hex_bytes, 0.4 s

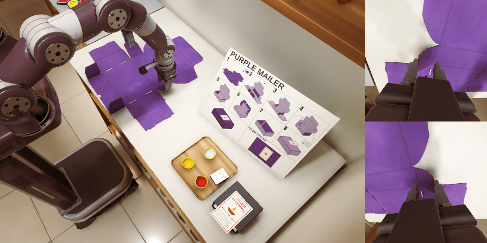R -81 853 677, -7 99 9, 58 11 -81, 41. L -255 852 919, 8 99 -9, 58 -12 -81, 41. Base. Camera 917, -1 87 49, 100 1 0

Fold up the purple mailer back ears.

7F86CB77C8DF7F67F39307F793C773733813806930800800800
